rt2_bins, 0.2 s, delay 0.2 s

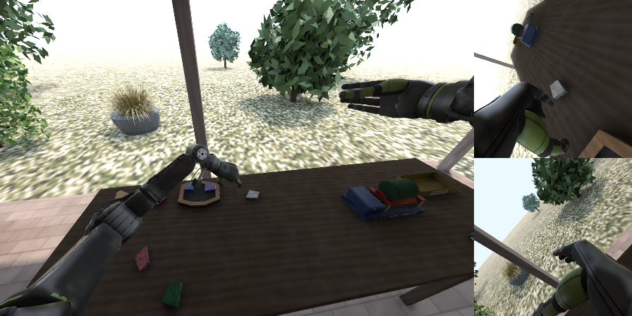R 534 -199 479, 40 90 -15, 91 -42 -8, 96, tips 15 -12 123, 21 106 124, 4 106 125, -13 107 122, -28 104 102. L 601 100 70, 33 1 -94, 1 100 1, 41, tips 16 -8 124, 15 -85 125, 7 -44 74, -10 -40 66, -21 -39 60. Base. Camera 109 10 567, 81 10 -58, 12 -99 0

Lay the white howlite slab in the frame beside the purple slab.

0 128 128 128 128 128 128 0 128 128 128 128 128 128 128 128 128 128 128 128 128 128 128 124 105 127 127 126 110 145 128 128 128 128 128 128 128 128 128 128 128 128 128 128 128 128 128 128
